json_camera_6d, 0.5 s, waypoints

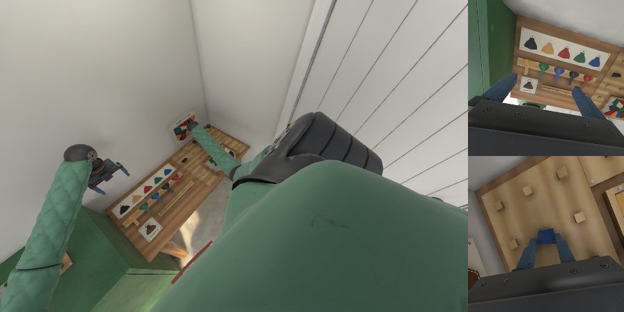R -219 -125 1237, 23 31 92, 69 61 -37, 37. L -562 126 738, -1 61 80, 57 -65 50, 110. Base. Camera 930, 1 -60 -80
{"right": {"position": [-0.219, -0.125, 1.237], "rotation": [0.683, -0.726, 0.074, 0.694, 0.615, -0.374], "gripper": 0.037}, "left": {"position": [-0.562, 0.126, 0.738], "rotation": [-0.825, -0.453, 0.338, 0.565, -0.654, 0.503], "gripper": 0.110}, "base": [0.000, 0.000, 0.000]}

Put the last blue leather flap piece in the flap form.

{"right": {"position": [-0.219, -0.140, 1.213], "rotation": [0.659, -0.747, 0.094, 0.720, 0.589, -0.368], "gripper": 0.035}, "left": {"position": [-0.562, 0.126, 0.738], "rotation": [-0.825, -0.453, 0.338, 0.565, -0.653, 0.504], "gripper": 0.110}, "base": [0.000, 0.000, 0.000]}
